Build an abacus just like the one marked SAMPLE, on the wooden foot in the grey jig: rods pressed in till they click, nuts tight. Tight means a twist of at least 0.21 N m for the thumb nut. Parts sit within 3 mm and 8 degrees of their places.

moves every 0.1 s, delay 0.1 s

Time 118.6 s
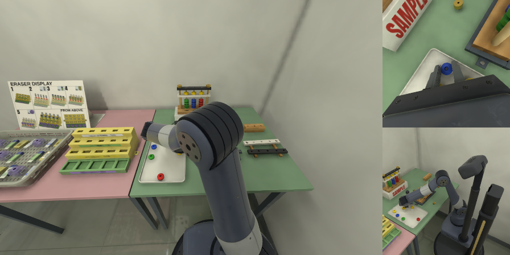C540 R487632373544577547573500432029e508540293

hold
R501493500
R502484500
R507471500500496501500
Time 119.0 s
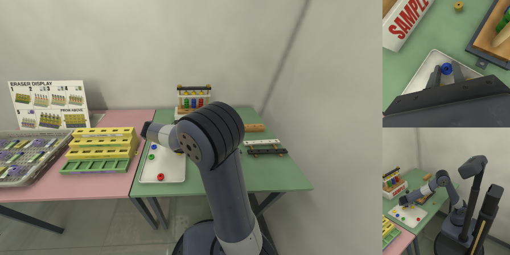C541 R486630371544576548573500432029e508540291

R514460500500492500500
R521454500500487500500
R525454501500484500500
R528455500500483500500
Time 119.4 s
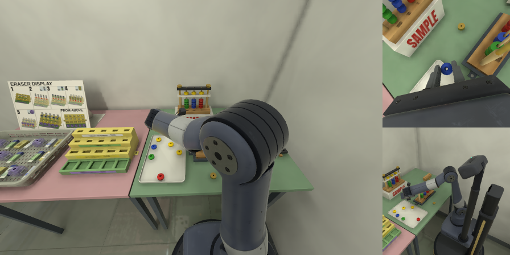C541 R493612372536576554583500444029e518534282

R530458498500482500500
R535463493500482500500
R539471488500482500500
R542479483500482499500
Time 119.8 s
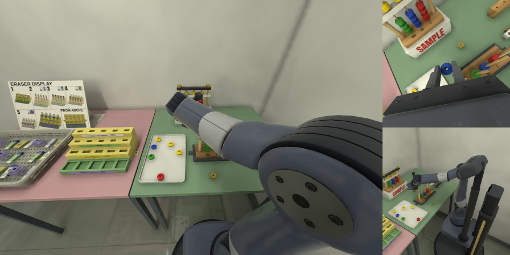C540 R507596372521577561595501467029e534530267

R544486479500482499500
R544492478500483500500
R541495479500485500500
R530497484500489499500
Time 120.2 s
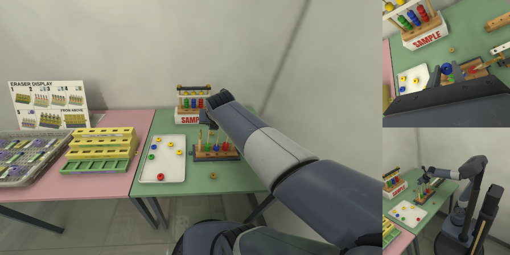C540 R526590363504576564600501493029e542531246

R519498490500493499500
R509500495500496499500
hold
hold
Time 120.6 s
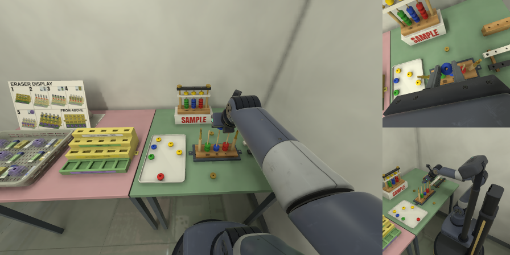C540 R533590359498576565600500503029e539532237

hold
hold
hold
R500500501
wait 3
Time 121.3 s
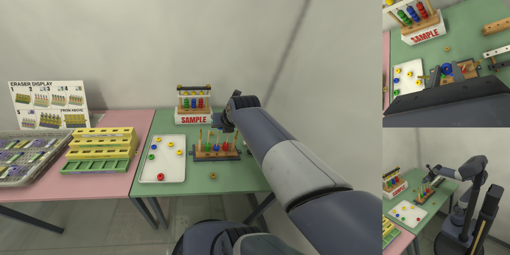C540 R533590359498576565600500503029e539532237

R501504501
R501509501
R500512501
R500514500
R501518500
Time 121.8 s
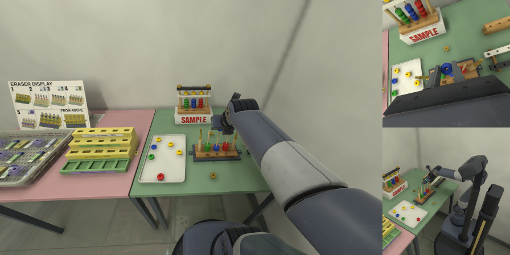C540 R533593359498576565600500503029e539532238

R501523500
R501532500
R501540500
R501537500
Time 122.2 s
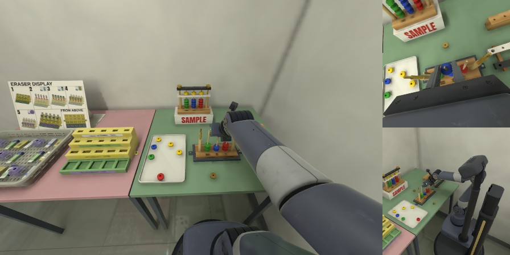C540 R533601360498576565600500503029e539531242

R501531500
R501522500
R501514500499500500510
R501506500499500500506
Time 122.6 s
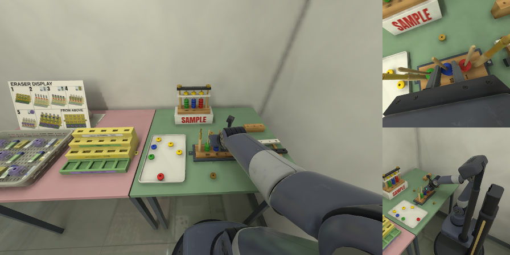C540 R533616359498576565600500503029e538530248

R500502501
hold
hold
hold
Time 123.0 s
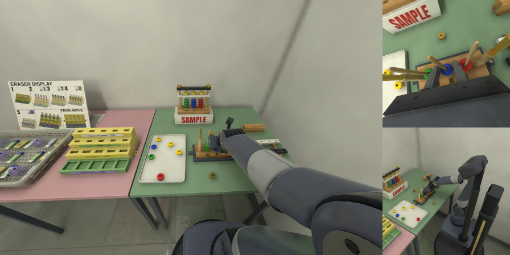C540 R533619360498577564600500503035e538530250

R501498493
R500496485
R495494477500498500500
R488494473500495500500
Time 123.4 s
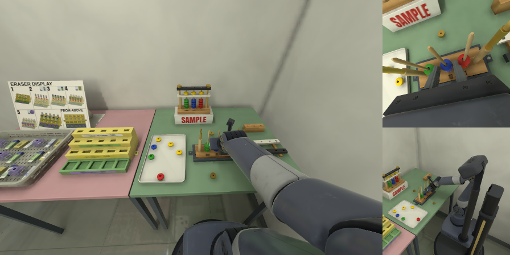C540 R532618355498577564600500503035e539531246

R473497478500490500500
R458501486500485500500
R451503491500482500500
R448503493500480501500
